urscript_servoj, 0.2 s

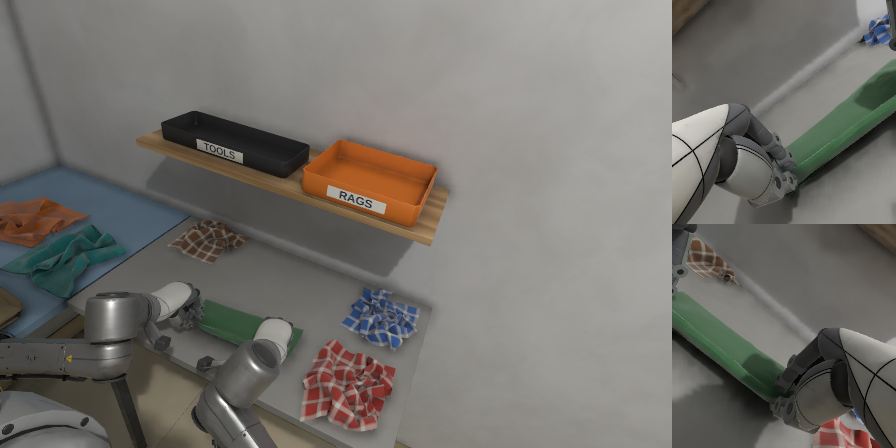R joints 13 34 -55 126 -14 -72 60, 512 -111 46, 27 5 -96, 95 18 27, 0, tips 18 45 133, 24 59 135, 6 56 134, -11 54 131. L joints 15 28 -60 123 -23 -85 68, 502 89 46, 27 1 -96, -96 0 -27, 0, tips 18 -45 133, 25 -59 136, 6 -56 135, -11 -51 132. Torso joints 760. Base. Camera 62 -352 752, 78 25 -57, 38 -91 13
servoj([0.2342, 0.6009, -0.9680, 2.1915, -0.2478, -1.2619, 1.0471]) # right
rq_move(255) # right
set_thumb([0.018, 0.045, 0.133]) # right
set_index([0.024, 0.059, 0.135]) # right
set_middle([0.006, 0.056, 0.134]) # right
set_ring([-0.011, 0.054, 0.131]) # right
servoj([0.2661, 0.4849, -1.0540, 2.1520, -0.3931, -1.4863, 1.1906]) # left
rq_move(255) # left
set_thumb([0.018, -0.045, 0.133]) # left
set_index([0.025, -0.059, 0.136]) # left
set_middle([0.006, -0.056, 0.135]) # left
set_ring([-0.011, -0.051, 0.132]) # left
set_torso([0.760])
set_base([0.000, 0.000, 0.0000])

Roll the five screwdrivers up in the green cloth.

servoj([0.2342, 0.6016, -0.9675, 2.1920, -0.2468, -1.2617, 1.0470]) # right
set_thumb([0.019, 0.061, 0.127]) # right
set_index([0.022, 0.047, 0.131]) # right
set_middle([0.006, 0.053, 0.133]) # right
servoj([0.2661, 0.4858, -1.0529, 2.1530, -0.3918, -1.4864, 1.1901]) # left
set_thumb([0.020, -0.064, 0.125]) # left
set_index([0.022, -0.045, 0.131]) # left
set_middle([0.006, -0.051, 0.132]) # left
set_ring([-0.011, -0.052, 0.132]) # left
